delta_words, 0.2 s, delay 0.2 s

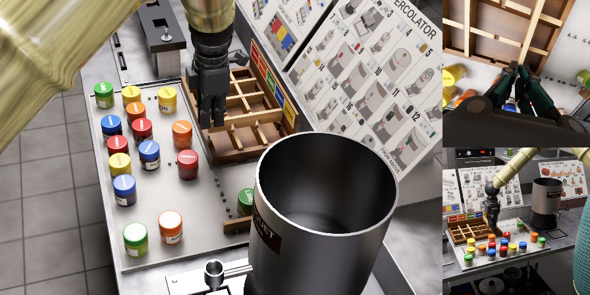R -4 748 867, 0 100 0, 28 0 -96, 7. Camera 842, 2 69 72, 100 -2 0

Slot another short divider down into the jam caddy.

R right 1 down 3 tipaway 0 close 7
